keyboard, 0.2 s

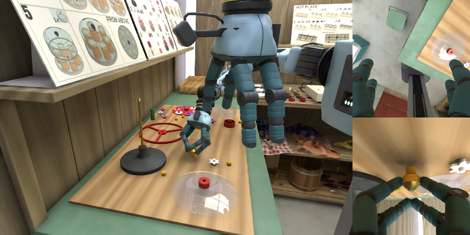R 49 368 656, -32 74 -59, 88 0 -48, 22, tips 19 -19 130, 19 19 131, -19 6 127, -19 -6 127. L 86 112 294, 0 100 0, -25 0 97, 112, tips 19 66 131, 19 -66 131, -19 -66 131, -19 66 131. Base. Camera 427, 0 36 93, 100 1 0

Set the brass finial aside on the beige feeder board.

R> a1 r10 x15
